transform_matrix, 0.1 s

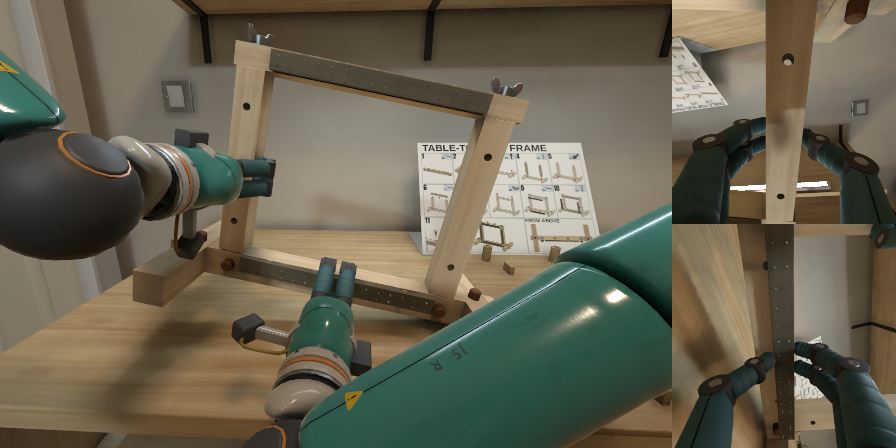R 549 2 84, 100 -10 2, -4 -18 98, 17, tips 0 -17 146, 12 17 146, -12 17 146. L 599 125 234, 99 -11 -1, 11 97 20, 29, tips 0 23 145, 12 -23 146, -12 -23 146. Base. Head 0 15. Camera 201 0 265, 96 0 -27, 0 -100 0
right matrix: 0.091 -0.041 0.995 0.549 0.979 -0.182 -0.097 0.002 0.185 0.982 0.024 0.084; gripper: 0.017; thumb: 0.000 -0.017 0.146; index: 0.012 0.017 0.146; middle: -0.012 0.017 0.146
left matrix: 0.014 0.114 0.993 0.599 0.202 0.973 -0.114 0.125 -0.979 0.202 -0.009 0.234; gripper: 0.029; thumb: 0.000 0.023 0.145; index: 0.012 -0.023 0.146; middle: -0.012 -0.023 0.146
base: 0.000 0.000 0.000
head: 0.000 0.269

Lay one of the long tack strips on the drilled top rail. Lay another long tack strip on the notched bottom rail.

right matrix: 0.084 -0.041 0.996 0.548 0.979 -0.181 -0.091 0.001 0.184 0.983 0.025 0.085; gripper: 0.002; thumb: 0.000 -0.005 0.141; index: 0.012 0.009 0.143; middle: -0.012 0.007 0.143
left matrix: 0.016 0.113 0.993 0.599 0.202 0.973 -0.114 0.125 -0.979 0.203 -0.008 0.235; gripper: 0.015; thumb: 0.000 -0.007 0.130; index: 0.012 0.003 0.137; middle: -0.012 0.002 0.136
head: -0.002 0.269
